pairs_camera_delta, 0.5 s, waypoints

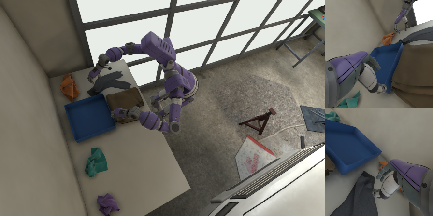R -580 -235 1588, -23 52 83, -70 51 -51, 35, tips 15 22 124, 21 72 125, 4 72 126, -12 72 122. L -333 60 1404, -31 40 86, 91 38 15, 51, tips 15 -14 124, 21 -80 126, 4 -80 126, -12 -81 122. Base. Camera 1469, 15 -46 -87

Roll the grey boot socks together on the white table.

R: position x=+8 y=-13 z=+8 rotation rx=+0.2 ry=+1.6 rz=+1.0 grip=-1 thumb thumb_x=-1 thumb_y=+0 thumb_z=+1 | L: position x=+0 y=+0 z=+0 rotation rx=-0.1 ry=+0.0 rz=+0.0 grip=+1 thumb thumb_x=+0 thumb_y=+0 thumb_z=+0 index index_x=+0 index_y=+1 index_z=+0 middle middle_x=+0 middle_y=+1 middle_z=+0 ring ring_x=+0 ring_y=+1 ring_z=+0
